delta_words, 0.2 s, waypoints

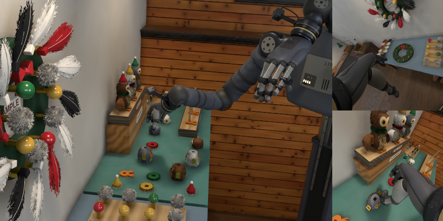R -39 650 1453, -37 93 -6, -23 -3 97, 29, tips 16 17 107, 16 77 108, 6 43 74, -10 40 66, -22 39 60. L 280 293 904, 0 100 0, 79 0 62, 96, tips 15 12 123, 21 -106 124, 4 -106 125, -13 -107 122, -28 -104 102. Base. Camera 775, 2 37 93, 100 -5 0

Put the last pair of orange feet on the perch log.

R left 25 down 21 near 50 ccw 2t500499500i500500500m500500500r500500499l500500500 L right 0 tipaway 0
